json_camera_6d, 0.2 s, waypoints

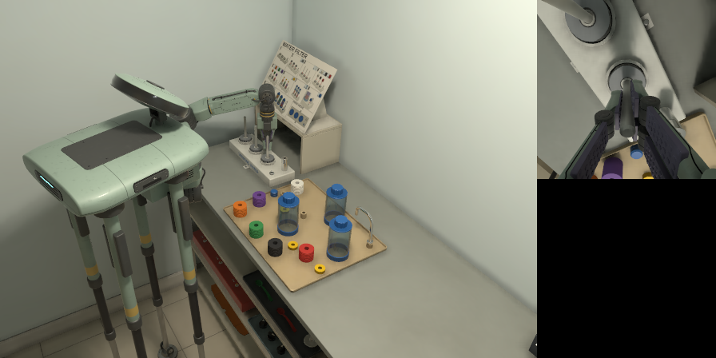R -5 -151 2161, 1 81 58, 100 -1 0, 9. Base. Camera 1243, 0 -82 -57
{"arm": {"position": [-0.005, -0.151, 2.161], "rotation": [-0.008, -0.582, 0.813, 1.000, -0.009, 0.003], "gripper": 0.009}, "base": [0.000, 0.000, 0.000]}

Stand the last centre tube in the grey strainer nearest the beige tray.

{"arm": {"position": [-0.005, -0.145, 2.166], "rotation": [-0.008, -0.576, 0.818, 1.000, -0.008, 0.005], "gripper": 0.000}, "base": [0.000, 0.000, 0.000]}
